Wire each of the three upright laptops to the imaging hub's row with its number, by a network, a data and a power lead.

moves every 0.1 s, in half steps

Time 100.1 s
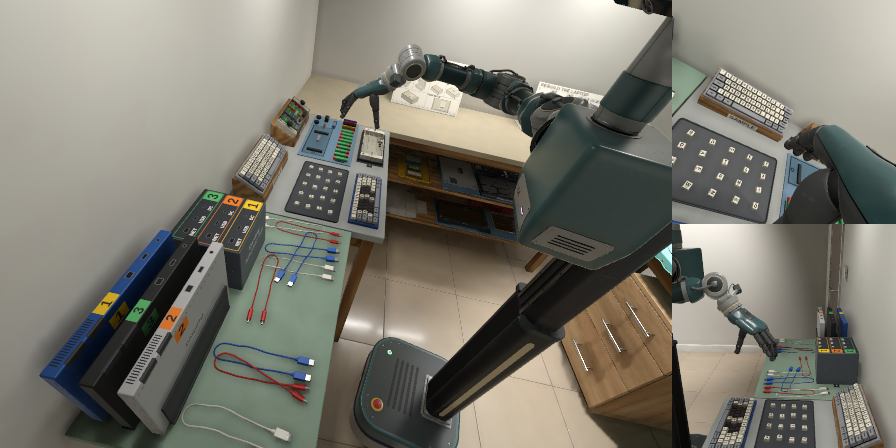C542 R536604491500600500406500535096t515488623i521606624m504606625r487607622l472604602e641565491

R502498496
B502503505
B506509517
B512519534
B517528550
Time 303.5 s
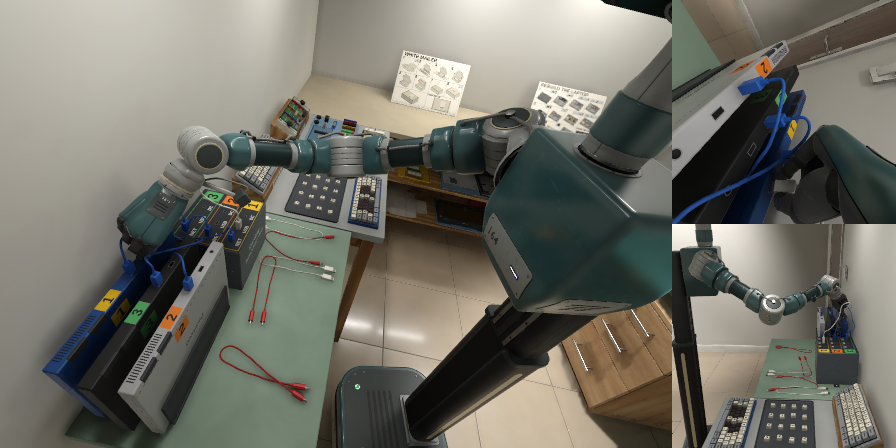C542 R428620349450587508485500401002t508535624i515558627m507546562r490543556l478542551e522594410

hold
R502496498500500498500t508512497i503484495
R502492498t507510498i502486496m500499501
R502488498500502498500t507509498i502487496m500499502r500499501l500500501
R502484498500502496500t506509498i502488496m500499503r500499502l500499502
R502480498500500496500t505509498i502489497m500499503r500499503l501499503
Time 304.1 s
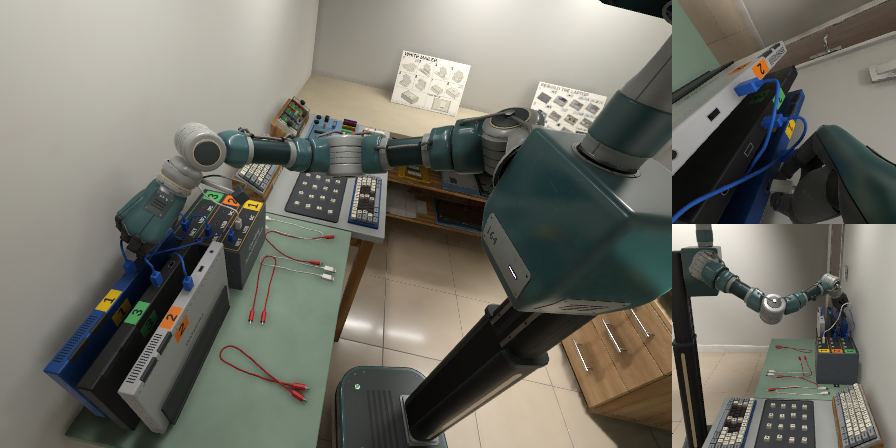C542 R428619349453588508484500401003t513533625i516558627m507544564r490542557l478541552e521593410

R502478498t503509498i501490497m500499503r500499503l501499503
R504482500500500496500m500500503r500499503
R500482500500500496500l500499502
R500482498500500496500t502509498i501491498m500500502r500499502
R502484498
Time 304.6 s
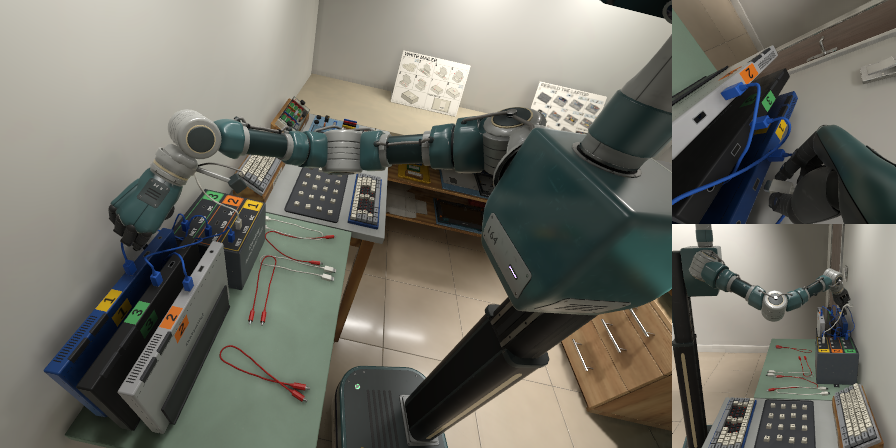C542 R428614349456589507485500401004t513532626i516558627m507544569r490541561l478540555e519590409

R502488498500500498500m500500502l501500501
Rt502508498r500500501
Ri501492498
Rl500500501
hold
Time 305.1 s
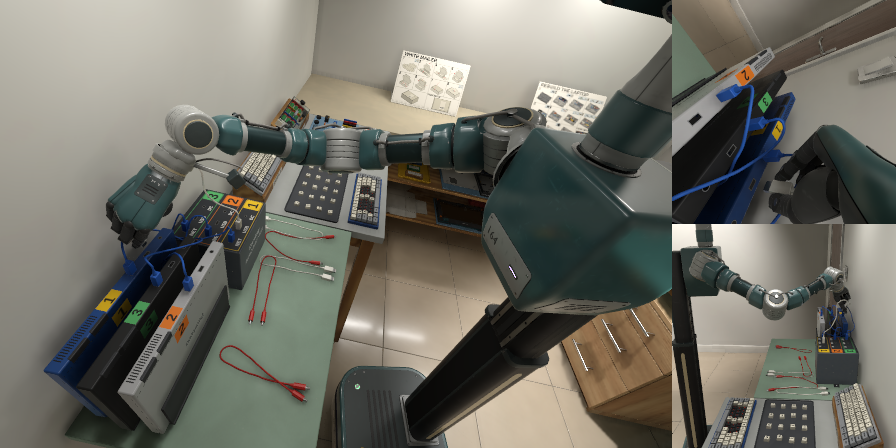C542 R428612349457590507485500401004t513531626i516557627m507544570r490541563l479540556e519589408

hold
hold
hold
hold
R504506498
R504514498t503513497i502489497
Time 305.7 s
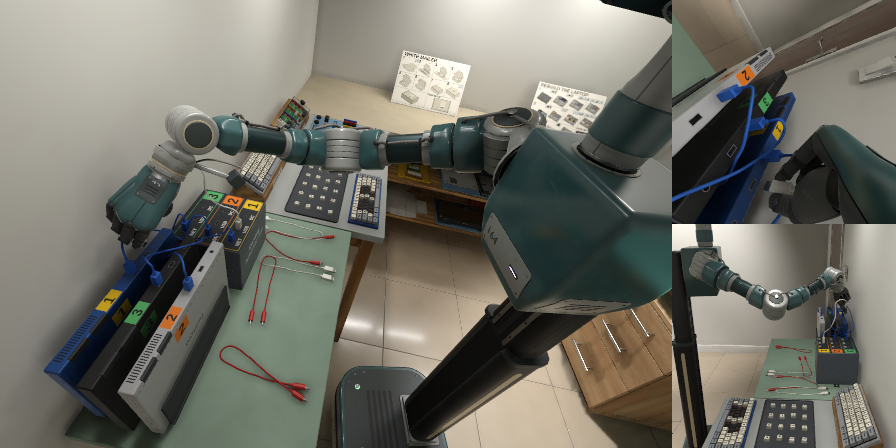C542 R428613349457590507485500401004t513531626i516557627m507544570r490541563l479540557e519589408

R502518496t504518495i503484495m500500498r500501498l500501498
R502516496t504519494i503483494m500500497r500500497
R502512496r500500497l501501498
R504506498t503518495i502483494m500500497r500500497l501501498
R504502498m500500497l500501498
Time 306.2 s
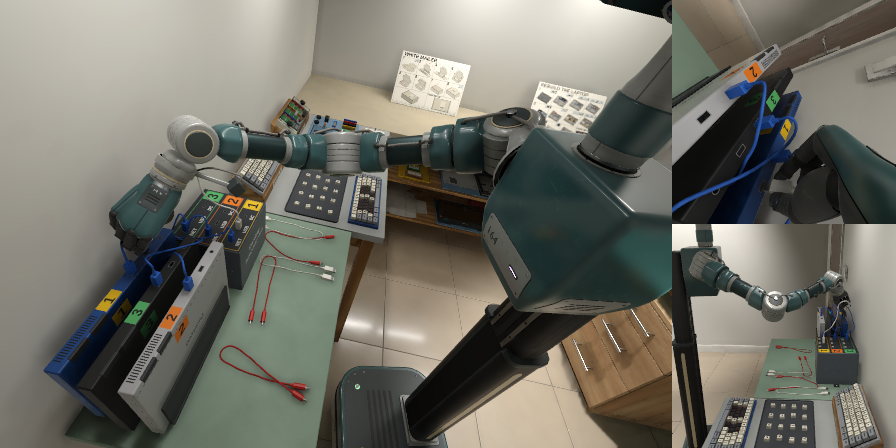C542 R428617349457590507485500401003t513533625i516557627m507544567r490541559l479541554e519591408

Rm500500497r499501497l500500498
Rm500500497l500500498
hold
hold
Rm500501499r500501499
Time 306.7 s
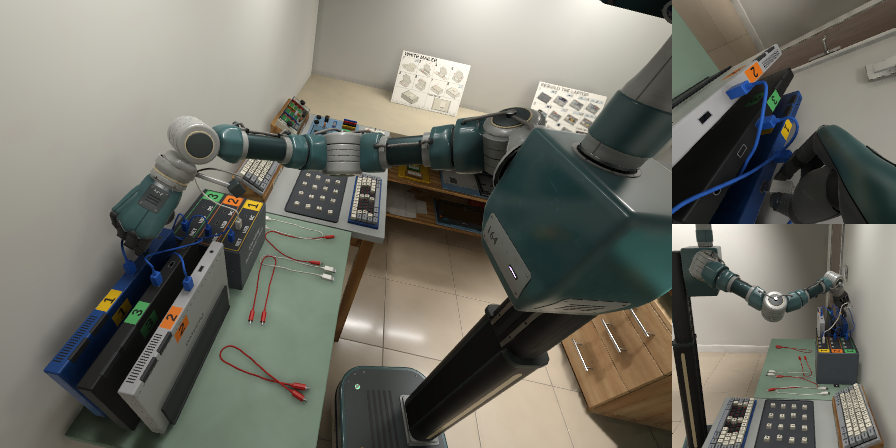C542 R428617349457590507485500401003t512533625i516557627m507544563r490542556l478541552e519591408

hold
hold
hold
hold
R502500498500514500500
R502502500500526500500
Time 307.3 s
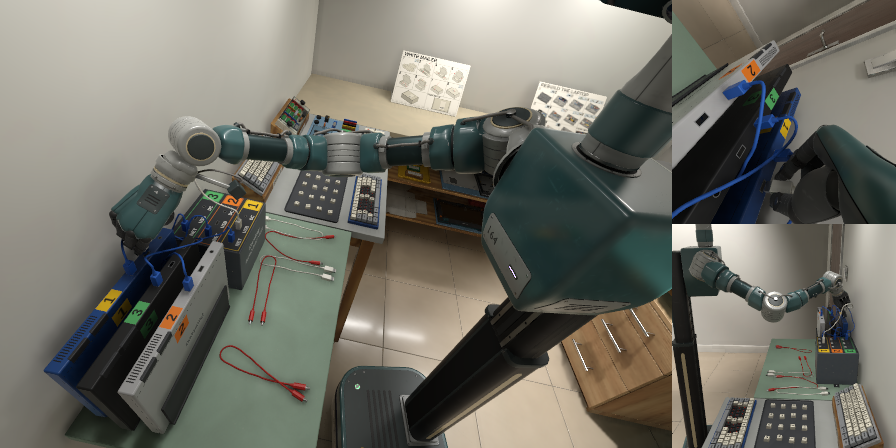C542 R428617349457590510478500402003t512533625i516557627m507545562r490542556l478541551e520591408

R502504500500522502500
R502502498500510502500
R502504498
R504506498500496500500
R506506498500492500500
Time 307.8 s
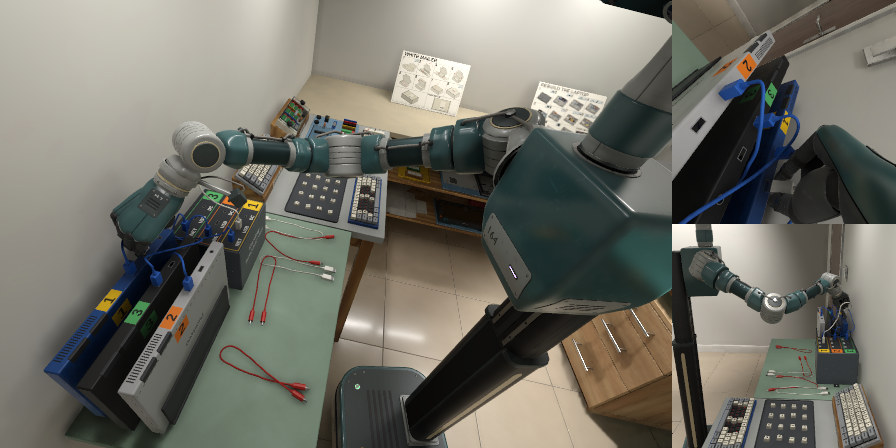C542 R428619349457590512473500404003t511533625i516557627m507545562r490542556l478541551e520593409

R506506500500488500500
R506506500502482500500
R506506502502478500500
R506506502500476498500
R504506500500476498500
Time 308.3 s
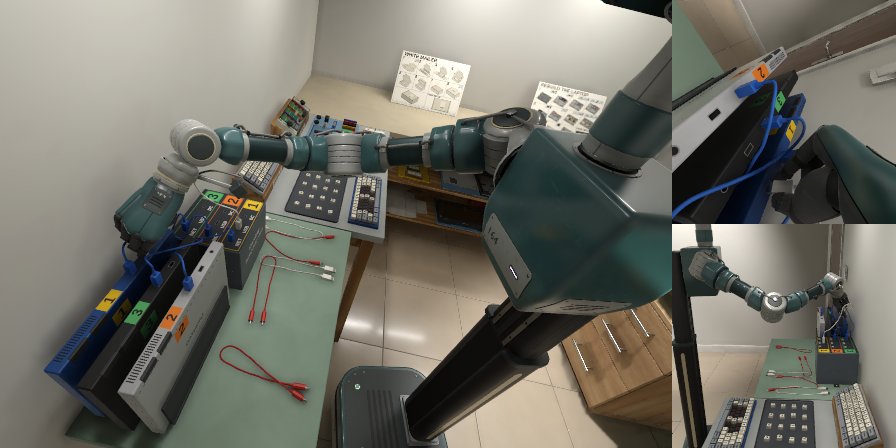C542 R428619349456590504490500400003t510533625i516557627m507545562r490542556l478541551e520592408

R504506500
R504506498502494500500
hold
hold
hold
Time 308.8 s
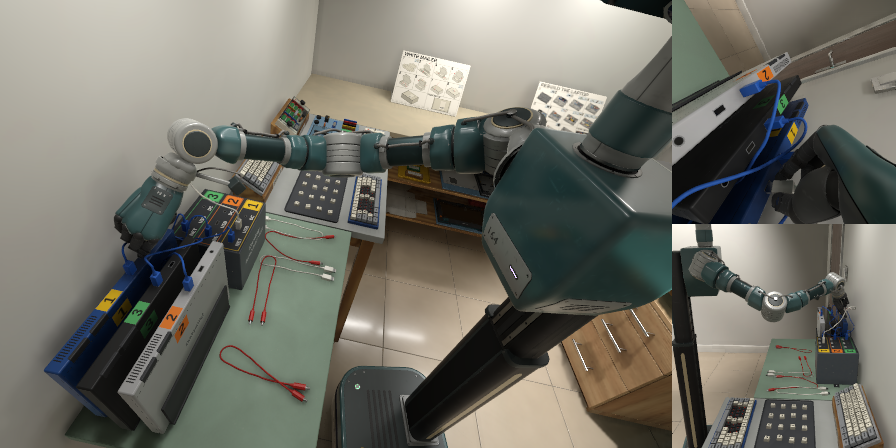C542 R428619349455589503495500400003t510533625i516557627m507545562r490542556l478541551e519591408

R504504498496510498500
R506504498494522500500
R506504498494528500500
R506504498494528500500
R504506498494528502500
